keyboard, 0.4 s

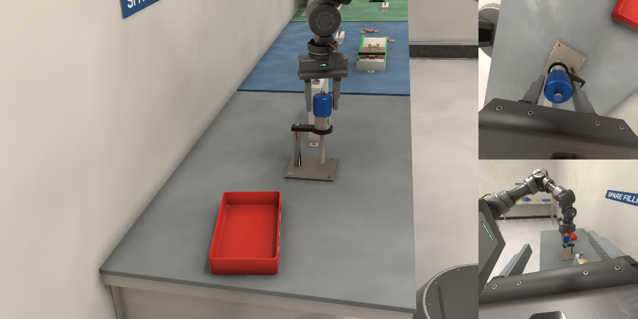R 389 218 1562, -41 15 -90, -90 -24 37, 110. L 168 486 1235, 0 100 0, -100 0 -2, 52. Camera 662, -3 45 89, 100 6 0

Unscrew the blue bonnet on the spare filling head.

L> e48
